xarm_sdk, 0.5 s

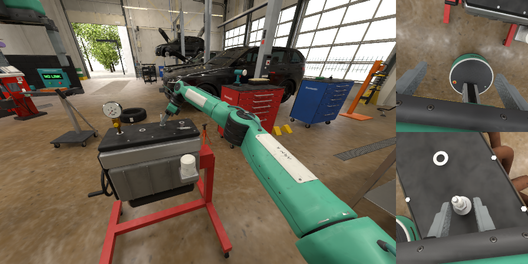R 849 -62 40, 16 55 -82, 96 -28 0, 37. L 615 236 336, 0 0 -100, 0 -100 0, 110. Camera 143 -29 336, 84 -28 -47, -32 -95 0
right.set_servo_cartesian([848.9, -62.1, 40.4, -179.7, -35.2, 73.3])
right.set_gripper_position(282)
left.set_servo_cartesian([614.5, 235.7, 336.2, 180.0, 0.1, 0.1])
left.set_gripper_position(850)

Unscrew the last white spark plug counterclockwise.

right.set_servo_cartesian([841.3, -63.3, 46.9, -179.7, -34.9, 37.8])
left.set_servo_cartesian([614.0, 235.7, 336.5, 180.1, 0.1, 0.0])
